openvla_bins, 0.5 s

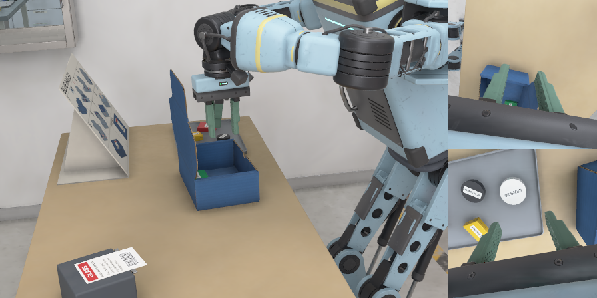R -26 -84 1832, -9 94 34, 18 35 -92, 65. L -1 -40 1343, 6 93 36, -97 15 -21, 39. Base. Camera 1487, -5 -93 -36

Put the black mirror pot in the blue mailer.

146 129 196 131 135 122 150 128 128 128 128 128 128 91 128 128 128
